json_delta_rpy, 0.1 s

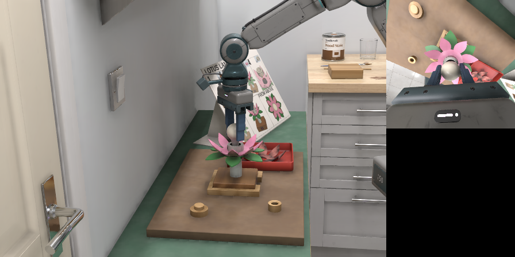R 576 -72 171, 0 0 -100, 31 -95 0, 43. Camera 821 1275 634, -9 -95 -31, -99 11 -4

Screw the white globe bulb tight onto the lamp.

{"arm": {"rotation": {"roll": 0.0, "pitch": 0.0, "yaw": -3.4}, "grip": 0.34}}
